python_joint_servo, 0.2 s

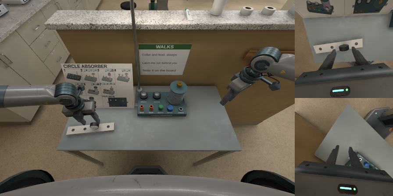R joints 75 71 -85 118 -99 84 18, 488 -411 209, 0 0 -100, -50 87 0, 41. L joints 75 63 -106 130 -116 73 -101, 412 311 108, 0 0 -100, 10 -99 0, 67. Torso joints 836. Base. Head 0 55. Camera 127 -1 750, 57 0 -82, 0 -100 0
right.servo_j([1.308, 1.246, -1.487, 2.068, -1.728, 1.460, 0.306])
right.gripper.move(0.041)
left.servo_j([1.302, 1.091, -1.852, 2.270, -2.020, 1.267, -1.771])
left.gripper.move(0.067)
torso.move(0.836)
base.move(0.000, 0.000, 0.000)
head.move(0.002, 0.959)

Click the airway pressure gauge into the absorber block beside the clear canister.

left.servo_j([1.268, 1.075, -1.863, 2.241, -2.054, 1.241, -1.769])
